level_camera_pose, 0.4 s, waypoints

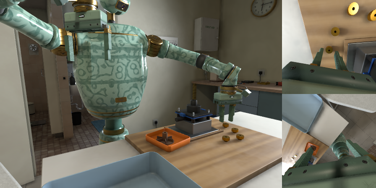R -154 -28 519, 0 100 0, -97 0 23, 110. L 385 251 755, 0 100 0, -98 0 -19, 36. Base. Camera 309, 0 17 99, 100 2 0
R461493380500600500403500523110 L596563439500600500402500481036 B500500500

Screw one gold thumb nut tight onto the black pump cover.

L596569439500600500415500448036
